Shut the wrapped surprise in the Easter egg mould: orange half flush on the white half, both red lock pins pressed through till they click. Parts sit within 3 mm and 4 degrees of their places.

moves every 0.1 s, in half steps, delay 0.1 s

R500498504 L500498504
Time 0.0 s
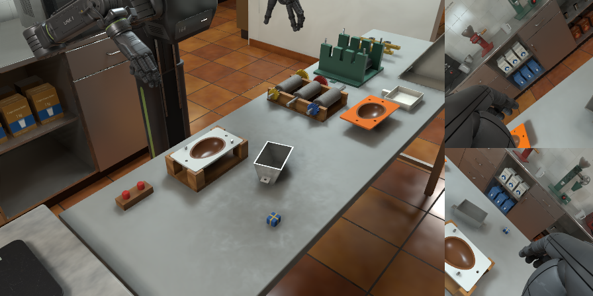C537 R444618483500600500578500437080t513490603i518589604m503590605r489590602l476588586e365607526 L537601523500600500422500563081t513510603i518411604m503410605r489410602l476412586e532551614

B502497498
B506488494
B512476488
B518465483
B522456478
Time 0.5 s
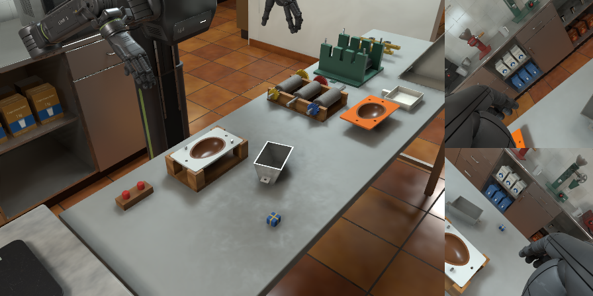C537 R440617477500600500576500435080t513490603i518589604m503590605r489590602l476588586e362607522 L534601516500600500424500565081t513510603i518411604m503410605r489410602l476412586e530551607

B525450475
R497500498 B527446473
B528446473
B526448474
B523453476
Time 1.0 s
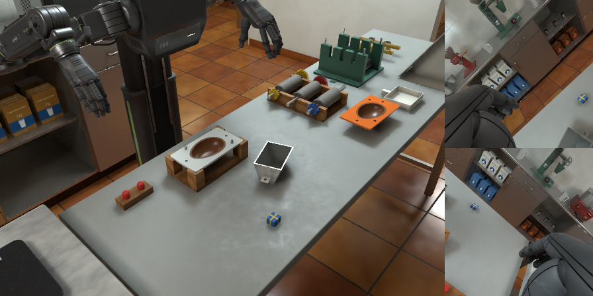C537 R418618447500600500570500428080t513490603i518589604m503590605r489590602l476588586e346607502 L515602476500600500430500572081t513510603i518411604m503410605r489410602l476412586e521551571

B519461480
B515471485
B509482491
hold
L504498509
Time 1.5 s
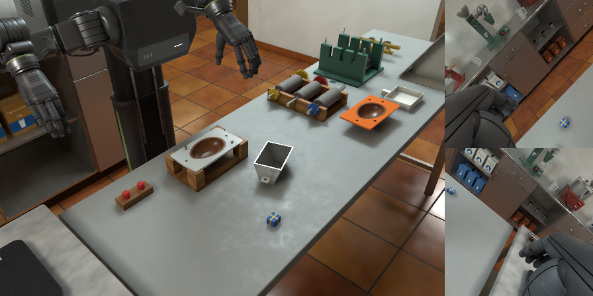C537 R403619431500600501565500424080t513490603i518589604m503590605r489590602l476588586e333607488 L502602455500600501435500576081t513510603i518411604m503410605r489410602l476412586e513550547

hold
hold
hold
hold
hold
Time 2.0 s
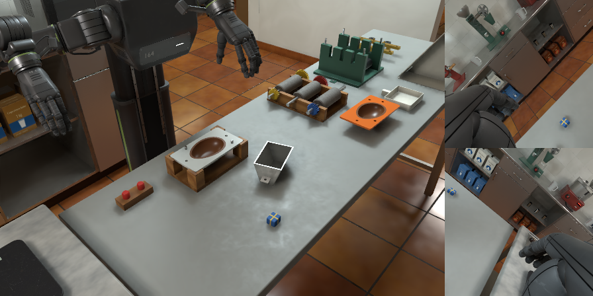C537 R403618432500600500565500424080t513490603i518589604m503590605r489590602l476588586e333607488 L502602456500600500435500576081t513510603i518411604m503410605r489410602l476412586e512551546

hold
hold
hold
hold
hold
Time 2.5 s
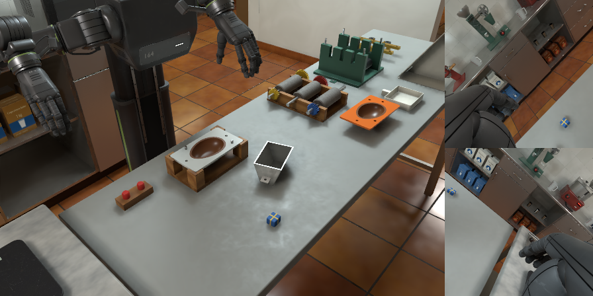C537 R404618432500600500565500424080t513490603i518589604m503590605r489590602l476588586e333607488 L502601456500600500435500576081t513510603i518411604m503410605r489410602l476412586e513551546

hold
Ri501500500r500489501l500497502
Rm501500500r500467495l501480506
Ri502500500m502500500r501449473l505453495
Rr502458459l506450470
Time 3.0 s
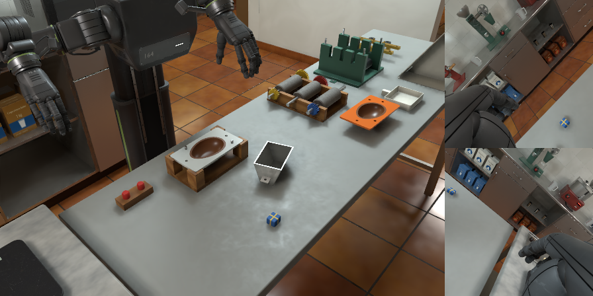C537 R403618432500600500565500424080t513490603i519589604m504590605r490564600l477573591e333607488 L502601456500600500435500576081t513510603i518411604m503410605r489410602l476412586e513551546

Rr502481461l504470461
Rr501496482l501494473
Rl500501489
Rt500501500i500497501m500499500r500500497l500501496 Lt500499500i500501500m500501500r500501500l500501500
R510512506496498495500t500506501i500491501m500493500 L515508511505506498500t500494501i500506501m500507500r500507500l500505503
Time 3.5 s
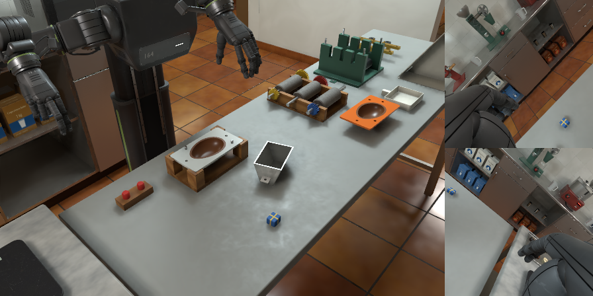C537 R403618432500600500565500424080t513489603i520589604m505590605r492533558l482533552e333607488 L502601456500600500435500576081t513510603i518411604m503410605r489410602l476412586e513551546

R523534508491496488500t500512501i500486501m500488500e496530516 L532520520514514499500t500489501i500511501m500512500r500512500l500508504
R542564510485494478500t500515501i500488500m500488500e493554528 L551534531524524498500t500485501i500514501m500512500r500512500
R560588511480494470500t500513500i500490500m500488500e500576532 L563544538531530497500t500487500i500512500m500512500r500512500l501508503
R581602511478494465500t500502500i500499500m500498500e506586531 L570550542535532495500t500489500i500511500m500512500r500512500l500508502
R595606510479496463500t501518499i499490500m500490499r500501499l500500498e513586521 L572552543537534496500t500488500i500511500m500512500r500512500l500512501
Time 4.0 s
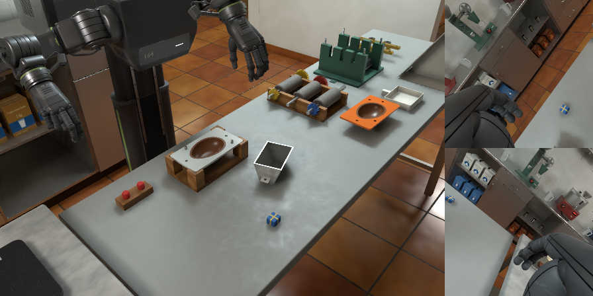C537 R410628432511599493567487426053t513506605i520571606m505574605r492533555l482533551e332614491 L510607460502599513444491583053t513493605i518428606m503427605r490427602l477423591e518554547

R610600509484498463500t500504500i500498500m500497500r500501500l500500499e519562499 L574554544538536494500t500488500i500512500m500512500r500512500l500514501
R619590505487500465500i500500499 L576554545540536495500t500495500i500502500m500505500r500506500l500508500
R630576502494504469500i501501500m500499501r500500501 L576556545540536495500t501485497i500509498m500505499r500506500l500507500
R638562500500508475500m500498500 L576554545539536497500t500499500i500504500m500503500r500503500l500502500
R625546499504508481500i500499500 L564548541532532495500t500495499i500504499l500503500
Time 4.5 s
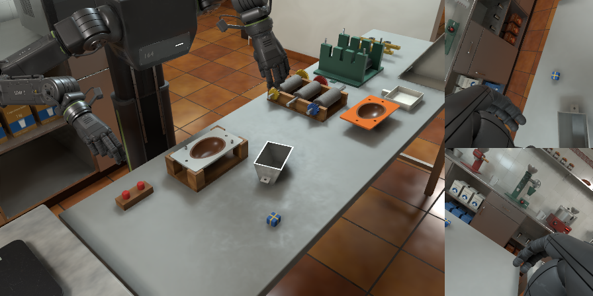C537 R433647432532593484561467428045t513511605i520569605m505569606r492534556l482533550e336624490 L524617469511592536464470588023t513477604i518442605m503440605r490441602l477439592e526561548

R598532498504506489500e557440403 L552538534527524497500t502479492i500512496m500508498r500501500
R570520494503504495500e551470430 L540530527520518497500t500501500i500499500m500501500
R555516492504504497500 L532524525517516498500
R552514493 L528522523515516497500
R574522491505502503500 L540528527520520497500i500498501e507518492
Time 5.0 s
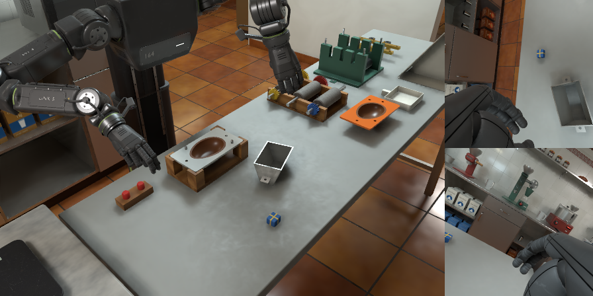C537 R450652431538591486556465425045t513510605i520568605m505568605r492534556l482533550e346618473 L534624475519586548477456587016t513473603i518445605m503444605r490442602l477441592e531566548

R604530490507498508500 L553540532527526497500e505520491
R631540487508496511500 L565550539532530495500t500501501e501520489
R647544489507492516500 L574556544537534496500e504526489
R649546488506490517500 L574556548538536494500e508532486
R649546488504488521500 L574554548538536494500e510536490
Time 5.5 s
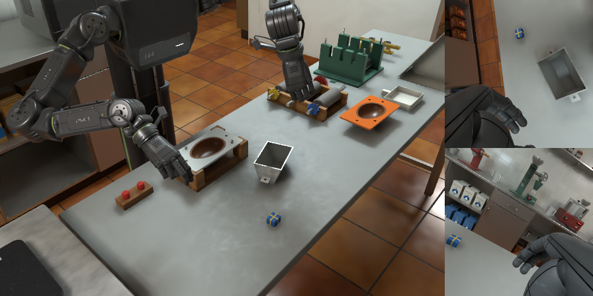C537 R469659429533594490558472424045t513510605i520568605m505568605r492534556l482533550e368639467 L544632481530575559490441580024t513479605i518443606m503443605r490442602l477441592e532570547

R648548487503488523500 L573556550538536494500
R646550486505488524500 L573556550538536494500
R644554485504488525500 L573558550540536495500
R642554484504486525500 L573556550540536495500e507544488
R637554485503486527500 L573558550540536495500e504542489
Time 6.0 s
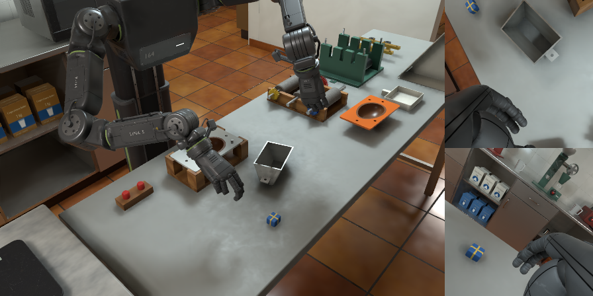C537 R500671425517598497569486429045t513510605i520568605m505568605r492534556l482533550e401646463 L561643492550555567507421560024t513479605i518443606m503443605r490442602l477441592e535577546

R630552486502486524500 L573556550537536496500
R610544488502488522500 L571556549537536496500
R586536491502490517500e629442524 L573556550538536494500
R556524495500494512500 L572556552538536494500
L570556551540536495500
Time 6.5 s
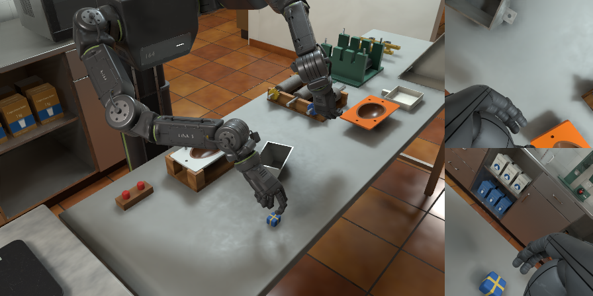C537 R523680423502600500576499435045t513510605i520568605m505568605r492534556l482533550e432638467 L576654501567536565516408535024t513479605i518443606m503443605r490442602l477441592e537585545

L568554550538536494500
L565552548537534496500
L562548544532532495500
L555544540530530496500
L542534531523522497500
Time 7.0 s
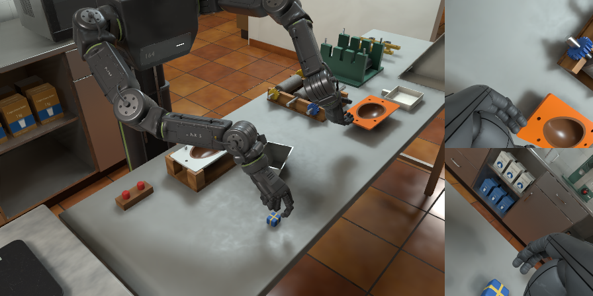C537 R525681422500600500577500436045t513510605i520568605m505568605r492534556l482533550e438634468 L590664510582519554518402507024t513479605i518443606m503443605r490442602l477441592e539594546

R497498501 L523518520
hold
hold
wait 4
R495496504 L496498503
L495496504
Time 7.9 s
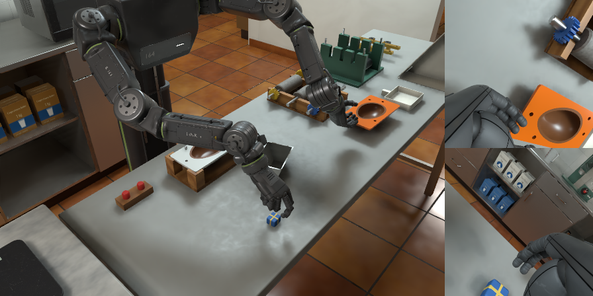C537 R525681422500600500576500436045t513510605i520568605m505568605r492534556l482533550e438634468 L594667513586514549517402498024t513479605i518443606m503443605r490442602l477441592e540598546

hold
hold
hold
R497512505t500501500i500499500m500499500
R497528505t500502500
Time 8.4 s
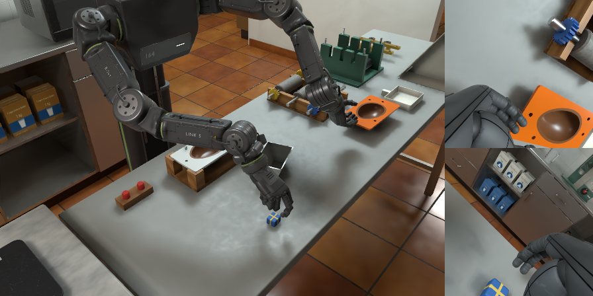C537 R525681423500600500576500436045t513510605i520568605m505568605r492534556l482533550e438635468 L594667513586514549517402498024t513479605i518443605m503443605r490442602l477441592e540598547

R499538506t500507500i500497500m500497500r500500499
R497542505t500501500i500499500m500499500
R498538503t500505500i500497500m500497500
R496532503t500499500i500499500m500499500r500500501
R496520503
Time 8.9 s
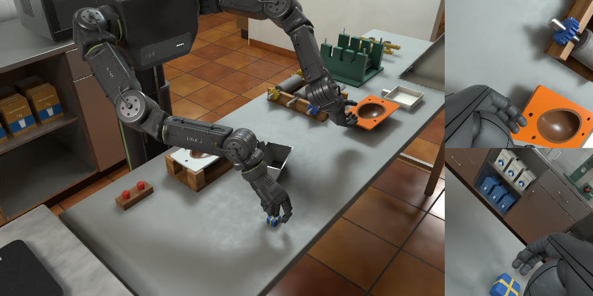C537 R525688423500600500576500436038t513514605i520566605m505565605r492534555l482533550e439637470 L594667513586514549517402498024t513479605i518443606m503443605r490442602l477441592e540598547

hold
R498502503
Rt500503500i500497500m500497500
Rt500505500i500495500m500495500
Ri500495500m500495500
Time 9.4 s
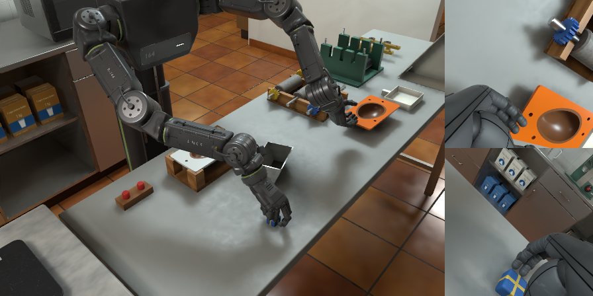C537 R525691423500600500576500436038t513514605i520565605m505565605r492534556l482533550e439637471 L594667513586514549517402498024t513479605i518443605m503443605r490442602l477441592e540598547

Rt500505500i500495500m500495500
Rt500505500i500495500m500495500
Ri500495500m500495500
Rt499500500i500495500m500495500
Rt500504499i500499499m500499499r500500499
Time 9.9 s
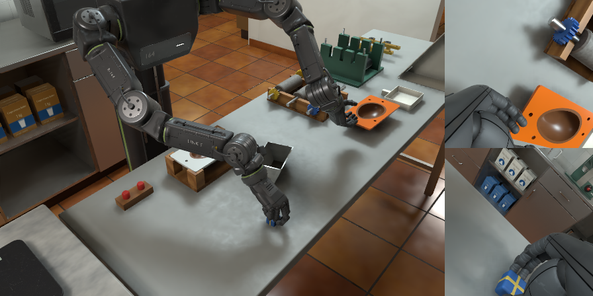C537 R525690423500600500576500436023t513520605i520557606m505556606r492534556l482533550e439637471 L594667513586514549517402498024t513479605i518443605m503443605r490442602l477441592e540598547

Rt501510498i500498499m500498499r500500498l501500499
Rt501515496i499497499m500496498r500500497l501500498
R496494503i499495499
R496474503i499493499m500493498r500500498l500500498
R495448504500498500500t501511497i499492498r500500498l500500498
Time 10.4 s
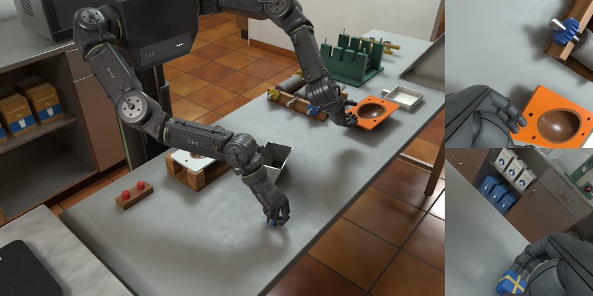C537 R525690423500600500576500436021t513522604i520557605m505557605r492534553l482533548e439637471 L594667513586514549517402498024t513479605i518443606m503443605r490442602l477441592e540598547

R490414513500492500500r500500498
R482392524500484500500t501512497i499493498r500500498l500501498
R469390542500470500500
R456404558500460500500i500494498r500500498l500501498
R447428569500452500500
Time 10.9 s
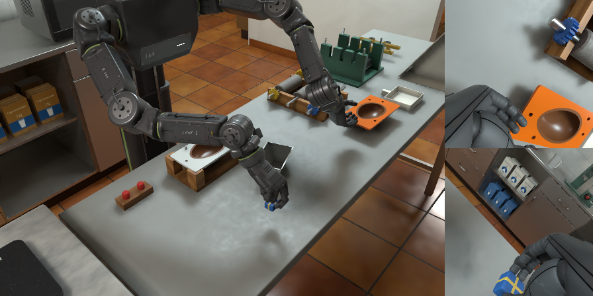C537 R523676426500600499581500441021t513522604i519556605m505556605r492534550l482534545e433636466 L594667513586514549517402498024t513479605i518443606m503443605r490442602l477441592e540598547

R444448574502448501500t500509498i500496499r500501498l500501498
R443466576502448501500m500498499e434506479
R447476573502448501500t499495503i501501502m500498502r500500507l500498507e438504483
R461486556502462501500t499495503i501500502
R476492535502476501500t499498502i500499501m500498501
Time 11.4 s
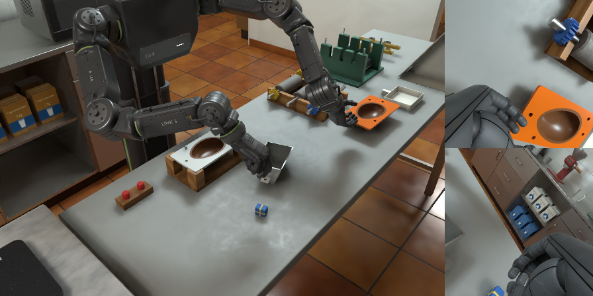C537 R513665439500600499595499470003t513533602i520550604m505549604r492534550l482534545e419637461 L594667513586514550517402498024t513479605i518443605m503443605r490442602l477441592e540598547

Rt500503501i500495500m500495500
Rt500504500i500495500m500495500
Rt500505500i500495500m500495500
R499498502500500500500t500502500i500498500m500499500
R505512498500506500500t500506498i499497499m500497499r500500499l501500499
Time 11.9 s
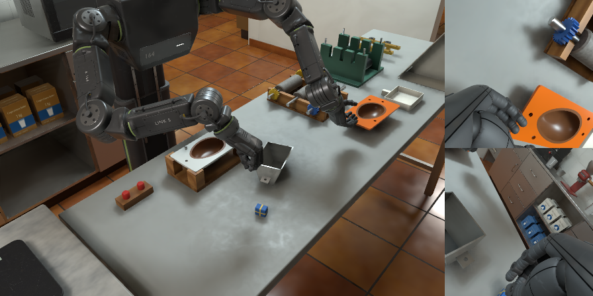C537 R510664443500600500598500480000t513534605i520545606m505543605r492534556l482533550e416638460 L594667513586514549517402498024t513479605i518443606m503443605r490442602l477441592e540598547

R515532494500512500500t501511496i499495498m499495497r500500497l501500498
R527562488500522500500t501512496i499495498m499494497
R539586483500530500500t500503499i500498499m500498499r500500498l501500498
R540598481500532500500r500500498l500500498
R538600482498530499500r500500498l500500498
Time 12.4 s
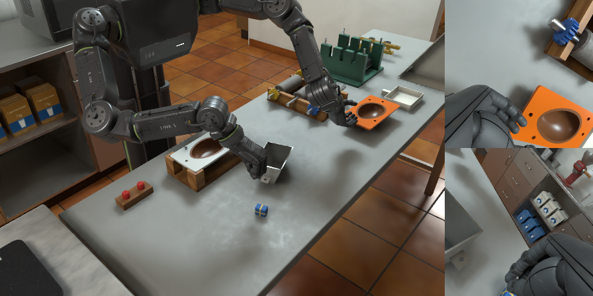C537 R514672441500600500596500471000t513537604i520543605m505542605r492534553l483533548e419640462 L594667513586514549517402498024t513479605i518443605m503443605r490442602l477441592e540598547

R527586485498524499500i499499500
R515570490r499501499l500501499
R504546489
R495524488
R492504486
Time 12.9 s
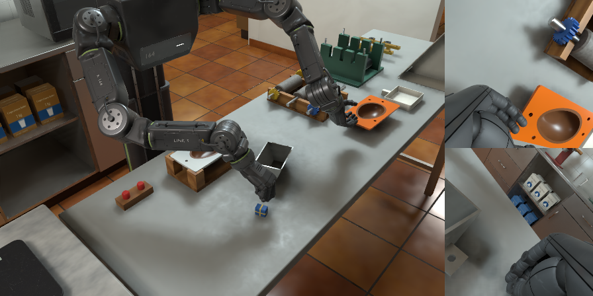C537 R519687438500600500591500458000t513536604i520544605m505542605r492535551l482533546e426644468 L594667513586514549517402498024t513479605i518443606m503443605r490442602l477441592e540598547

R490492485
R490486485
R488484484
R489484482
R487486481
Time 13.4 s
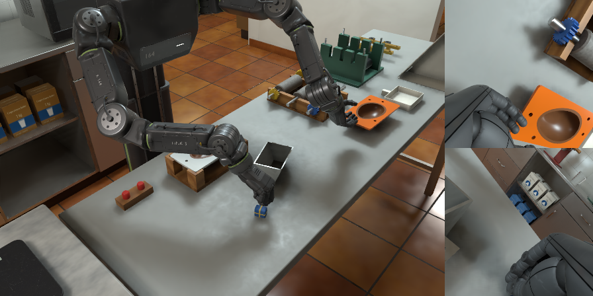C537 R518688435500600500590500457000t513536604i520544605m505542605r491535551l482534546e425644467 L594667513586514549517402498024t513479605i518443606m503443605r490442602l477441592e540598547

R488490480
R487492479
R488492480
R492488482
R495484484t500499500i500502500m500502500r500500501l500500501
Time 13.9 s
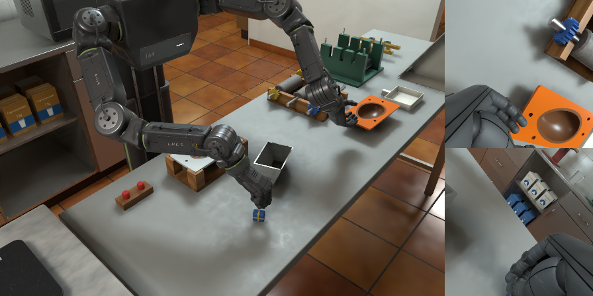C537 R516686431500600500590500457000t513536604i520544605m505542605r491535551l482534546e424642466 L594667513586514549517402498024t513479605i518443606m503443605r490442602l477441592e540598547

R496482486t500488501i502512501m500513501r500499502l500499502
R496480486t500478501i501521501m501522501r500499503l500499503
R496478486t500478500i500521500m500522500r500499503l500499503
R496480486r500500502
R495484488r500500502
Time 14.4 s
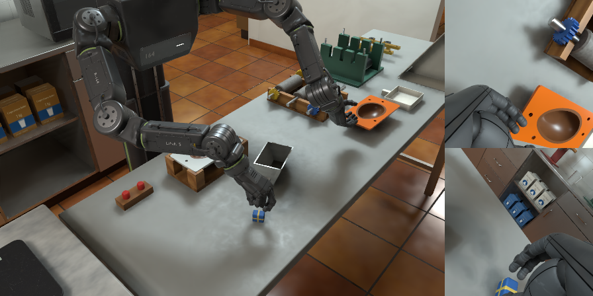C537 R516683427500600500590500457032t513517605i521562606m506562606r491534554l482533549e424641465 L594667513586514549517402498024t513479605i518443606m503443605r490442602l477441592e540598547

R498488492
R497492496
Rt500499500
hold
hold
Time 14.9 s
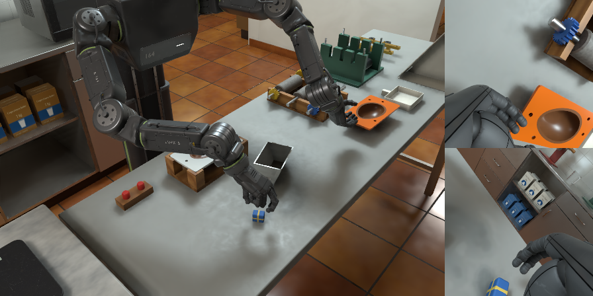C537 R515681425500600500590500457044t513511604i520568606m505568605r491534556l482532550e425639464 L594667513586514549517402498024t513479605i518443606m503443605r490442602l477441592e540598547

R498502503495498502500t500501500i500499500m500499500
R500506504486494504500
R499510506476490510500
R501514507468486512500
R501516507463484513500
R501518507460484514500
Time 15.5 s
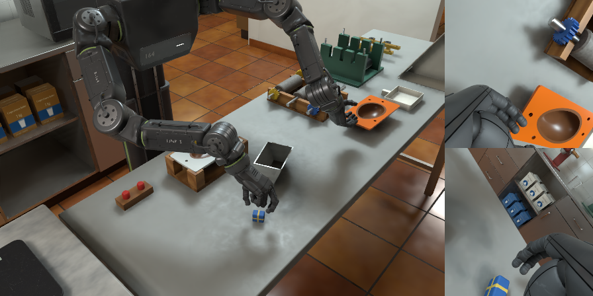C537 R515682426497600492592499460043t513511604i520567606m505567605r491534556l482532550e425640464 L594667513586514549517402498024t513479605i518443606m503443605r490442602l477441592e540598547

R500518509460484514500
R500520509460484514500
R500520509461484512500
R501520507465484513500
R502524505474488509500
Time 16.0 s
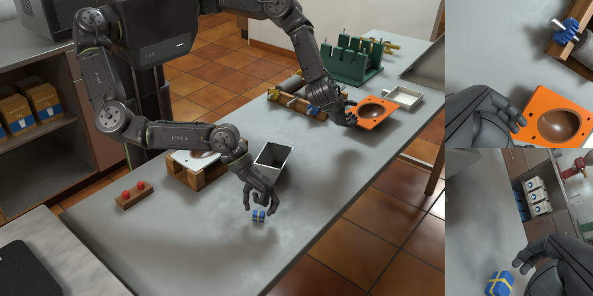C537 R515686426490593466596499470043t513511604i520567606m505567605r491534556l482532550e424642465 L594667513586514549517402498024t513479605i518443606m503443605r490442602l477441592e540598547

R500528504484492505500
R498524503492496502500
hold
hold
Rt500503500i500497500m500497500
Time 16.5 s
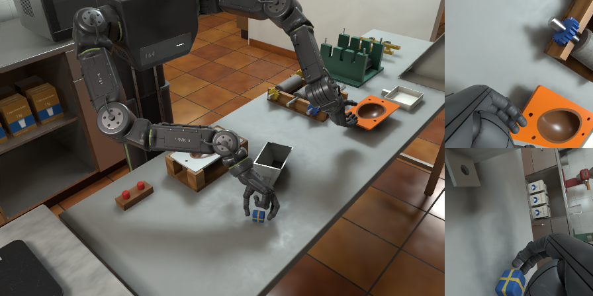C537 R516691426489587452597500477043t513511604i520567606m505567605r491534556l482532550e425644467 L594667513586514549517402498024t513479605i518443606m503443605r490442602l477441592e540598547

Rt500505500i500495500m500495500
Ri500495500m500495500
R499498502t500504500i500494500m500495500
Rt500504500i500494500m500495500
Rt500504500i500494500m500495500
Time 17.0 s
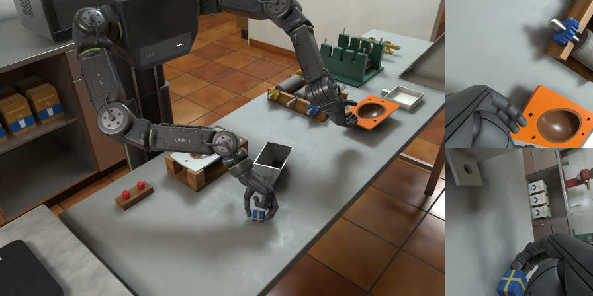C537 R515691426489587452597500477032t513516604i520561606m505561605r491534556l482532550e425644467 L594667513586514549517402498024t513479605i518443606m503443605r490442602l477441592e540598547

Rt500504500i500493500m500494500
Rt500501500i500498500m500499500
Rt500506499i499497499m500498499r500500499
Rt501512497i499496498m500497498r500500497l501501498
Rt501514497i499494498m500495498
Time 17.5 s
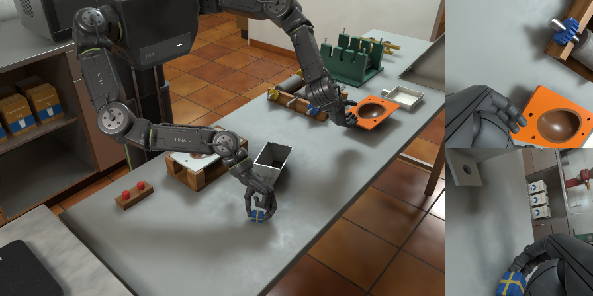C537 R516691426489587452597500477027t513517605i520557606m505557606r491534556l482532550e425644467 L594667513586514549517402498024t513479605i518443606m503443605r490442602l477441592e540598547

R495490502506502497500r500500497l501501498e499490493
R492482502515502494500i499492498m500493498l501500498
R485478503528504491500r500500498
R482482504536504488500r500500498l500500498
R479486504543504485500
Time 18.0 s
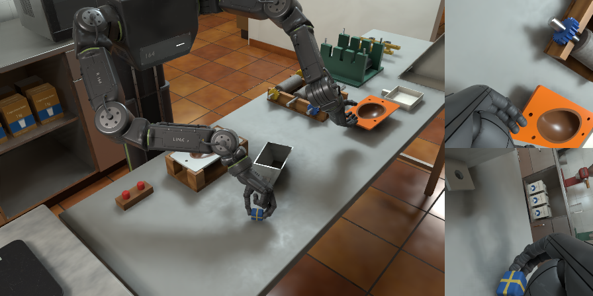C537 R515689426490590457597499476025t513519604i520557605m506557605r492534552l483533547e423643466 L594667513586514549517402498024t513479605i518443606m503443605r490442602l477441592e540598547

R478490506546504484500t501513497m499494498r500500498l500500498
R476494505548504484500
R476496505548506484500
R476498505548506484500r500501498l500501499
R476498505548506484500
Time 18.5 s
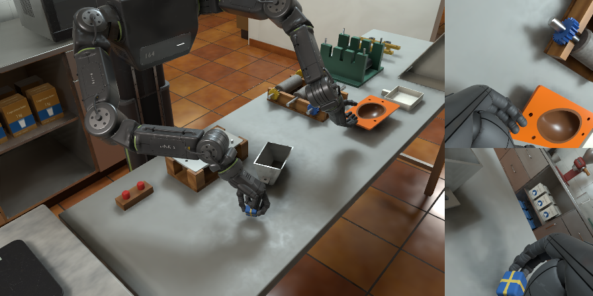C537 R511688428499599487596498473025t513519604i520556605m505557605r492533549l482533544e418642463 L594667513586514549517402498024t513479605i518443605m503443605r490442602l477441592e540598547

R476500505548504484500
R476500505548504484500
R476500505548504484500
R476498505548506484500
R476498505548506484500
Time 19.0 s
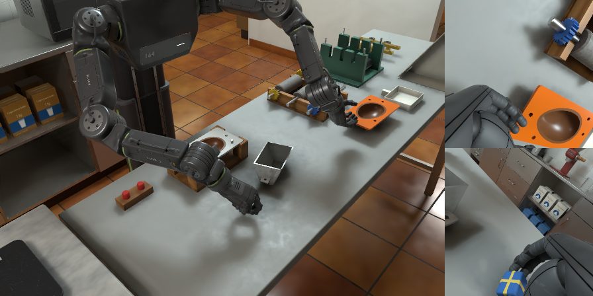C537 R507688430509598519595497468025t513519604i520556605m505557605r492534548l482534543e415643463 L594667513586514549517402498024t513479605i518443606m503443605r490442602l477441592e540598547

R476500505547506485500
R478502506547504485500
R478504506546504484500
R480508507546504484500
R480512507541504484500
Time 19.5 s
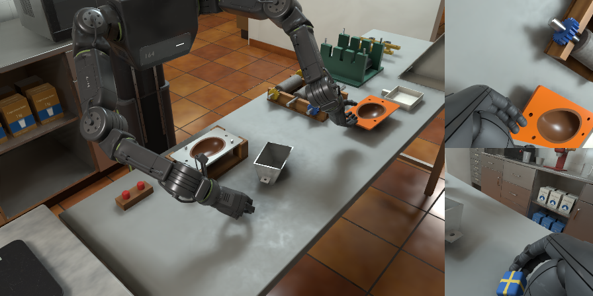C537 R503688431520585549593499464025t513519604i520556605m505557605r492534548l482534543e416644464 L594667513586514549517402498024t513479605i518443606m503443605r490442602l477441592e540598547

R483514506534504489500
R487514507526504491500t501510498i499494499m500495499r500501500
R493510505t500503500i500498500m500498500
Rt500499500i500501500m500501500r500499500
R498500503503500499500t500499500i500501500r500499500
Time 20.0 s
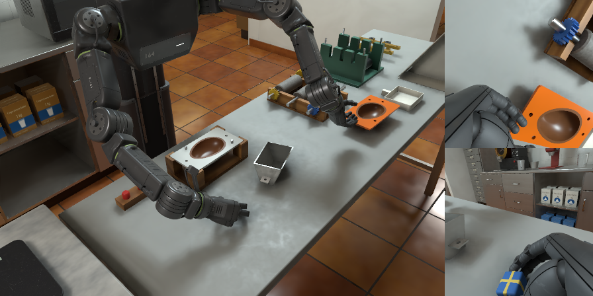C537 R501691432527570566592500462026t513518605i520557606m505557606r492535548l482534543e419645466 L594667513586514549517402498024t513479605i518443606m503443605r490442602l477441592e540598547

Rt500499500i500502500m500502500
R498498503t500498500i500503500m500503500
Rt500495500i500507500m500507500r500500501l500500501
Rt500494500i500508500m500508500l500500502
Rt500497500r500501504l500499502
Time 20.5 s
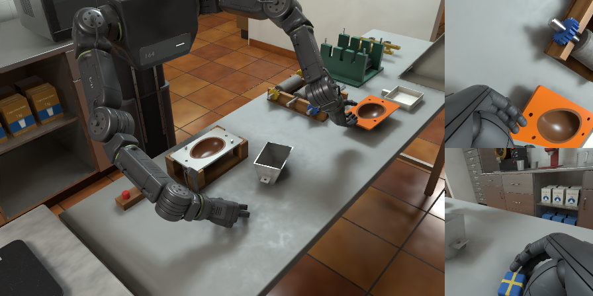C537 R501691432527569567592500462034t512515605i520561606m505562606r492534548l482534544e420645466 L594667513586514549517402498024t513479605i518443606m503443605r490442602l477441592e540598547

Rr500500504l501498503
Rl501498503
hold
Rr500500502
R498496503491500504500l500500501
R499496506483500506500r500500502l500500501
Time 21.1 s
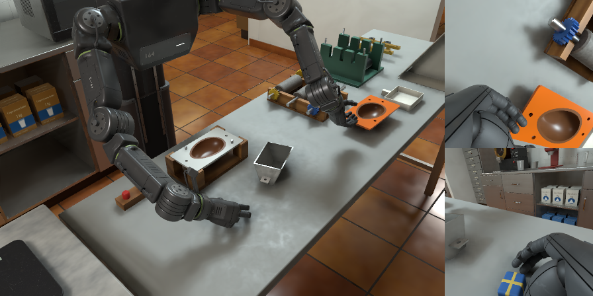C537 R501691432527569567592500462043t512512605i520567606m505568606r492534553l482532548e420645466 L594667513586514549517402498024t513479605i518443606m503443605r490442602l477441592e540598547

R499496506471500511500l500500501
R498494508463500516500r500500501
R498494508458500518500l500501501
R500494509455500518500e463496488
R499494511455500518500
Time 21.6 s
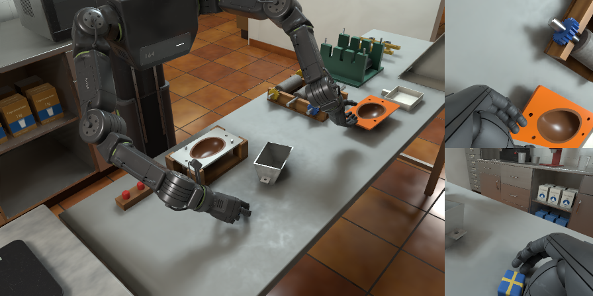C537 R500691432521582553592500462043t512512605i520567606m505568606r492534555l482532549e413647465 L594667513586514549517402498024t513479605i518443606m503443605r490442602l477441592e540598547

R500494512455500518500
R500494512455500518500
R501496510455498518500
R501496510455498518500
R501496507458500518500
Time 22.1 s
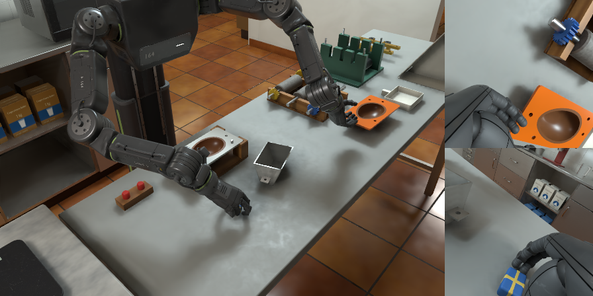C537 R500691433510596525592500462043t512512605i520567606m505568606r492534555l482533550e407645463 L594667513586514549517402498024t513479605i518443606m503443605r490442602l477441592e540598547

R501498507464500514500
R501496507471500511500
hold
hold
hold
